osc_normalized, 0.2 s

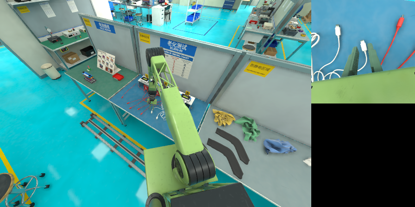R 726 108 45, -48 16 -87, 31 95 0, 26. Base. Head -10 52. Camera 14 182 1088, 61 -11 -79, -17 -99 0

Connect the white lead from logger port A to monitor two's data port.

[-0.028, 0.004, -0.079, 0.000, 0.000, -0.014, 0.51, 0.000, 0.000, 0.000, 0.000, 0.000]
